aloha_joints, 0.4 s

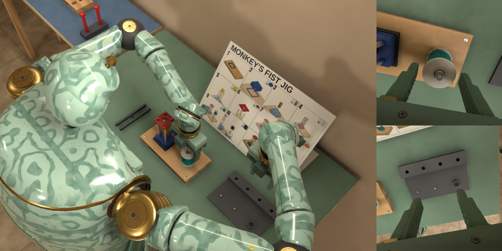R joints 127 69 -115 120 136 -106 83, 399 -323 197, -1 1 -100, -2 -100 -1, 52. L joints 105 -3 -107 100 -110 85 -104, 352 -75 89, 0 0 -100, -1 -100 0, 62. Torso joints 332. Base. Camera -84 -532 1158, 39 41 -83, 73 -68 1
[1.836, -0.046, -1.869, 1.746, -1.912, 1.488, -1.824, 0.56, 2.222, 1.202, -2.003, 2.095, 2.367, -1.859, 1.456, 0.47, 0.332, 0.000, 0.000, 0.000]

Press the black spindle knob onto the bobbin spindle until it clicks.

[1.963, -0.021, -1.774, 1.758, -1.807, 1.586, -1.896, 0.56, 2.222, 1.202, -2.002, 2.095, 2.367, -1.859, 1.457, 0.47, 0.332, 0.000, 0.000, 0.000]
